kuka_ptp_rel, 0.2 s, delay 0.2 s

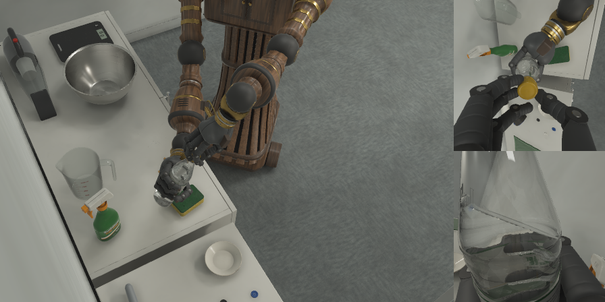R joints 47 -15 36 3 23 51, 893 -36 212, 95 12 28, -1 -91 41, 0, tips 0 -28 142, 23 -17 122, 0 -17 121, -23 -17 121. L joints 81 -11 34 17 -93 -37, 809 25 310, 29 -38 -88, -56 68 -47, 20, tips 0 16 144, 23 -17 146, 0 -22 146, -23 0 140. Torso joints 716. Camera 1575 248 1473, -57 -11 -82, -26 96 6

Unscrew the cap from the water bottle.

L: PTP_REL {A1 -1.06, A2 -0.27, A3 2.14, A4 -0.45, A5 -0.76, A6 22.64}
L: GRIP(5.7)
L: SET_thumb({thumb_x 0.0, thumb_y 1.9, thumb_z 1.6})
L: SET_index({index_x 0.0, index_y -1.4, index_z 0.8})
L: SET_middle({middle_x 0.0, middle_y -1.1, middle_z 1.5})
L: SET_ring({ring_x 0.0, ring_y -1.1, ring_z 0.0})
